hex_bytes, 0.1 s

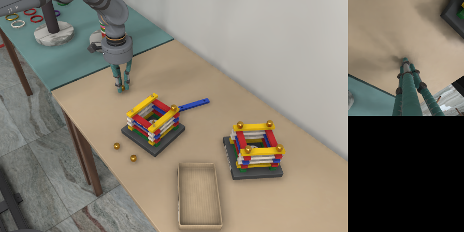R -166 744 842, 0 100 1, 57 0 -82, 17. Camera 760, 3 73 68, 100 -4 0

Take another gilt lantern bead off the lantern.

800800800800800800EED
